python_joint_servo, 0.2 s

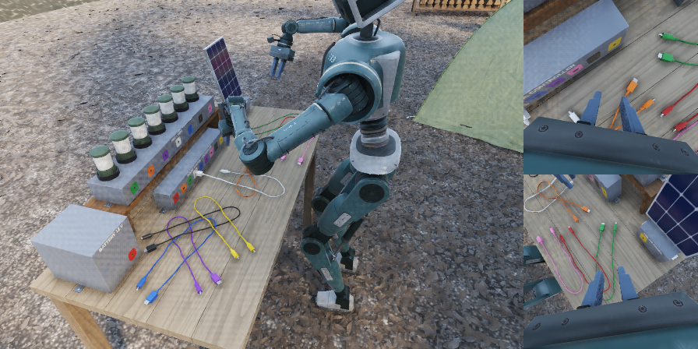R joints 91 83 -89 114 108 -69 -37, 416 -310 227, 20 43 -88, 91 -42 0, 26. L joints 57 35 -68 102 58 -75 14, 491 80 91, 26 -28 -92, -74 -67 -1, 34. Torso joints 419. Base. Camera -7 1156 813, 27 -75 -61, -95 -30 -5
right.servo_j([1.595, 1.455, -1.545, 1.987, 1.887, -1.209, -0.650])
right.gripper.move(0.026)
left.servo_j([0.989, 0.603, -1.182, 1.788, 1.021, -1.318, 0.236])
left.gripper.move(0.034)
torso.move(0.419)
base.move(0.000, 0.000, 0.000)

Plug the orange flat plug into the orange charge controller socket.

right.servo_j([1.596, 1.455, -1.544, 1.988, 1.887, -1.211, -0.650])
left.servo_j([1.010, 0.517, -1.240, 1.735, 1.072, -1.283, 0.056])
